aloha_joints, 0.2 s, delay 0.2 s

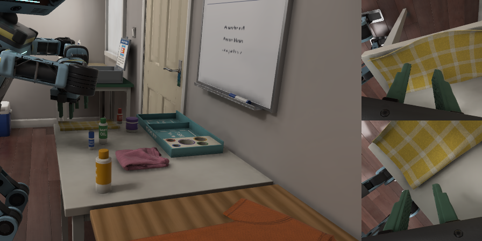R joints 108 17 -94 125 76 -79 38, 320 21 856, -1 19 -98, 94 -34 -7, 33. L joints 116 51 -99 131 -98 70 -30, 384 150 865, 4 -22 -98, 93 -35 11, 33. Torso joints 391. Base. Camera 395 -1449 1248, 28 92 -26, 96 -27 7
[2.022, 0.887, -1.723, 2.293, -1.713, 1.230, -0.523, 0.30, 1.893, 0.294, -1.634, 2.176, 1.321, -1.384, 0.671, 0.30, 0.391, 0.000, 0.000, 0.000]

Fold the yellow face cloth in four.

[1.957, 0.817, -1.725, 2.404, -1.860, 1.206, -0.112, 0.30, 1.896, 0.362, -1.659, 2.202, 1.295, -1.338, 0.429, 0.30, 0.392, 0.000, 0.000, 0.000]
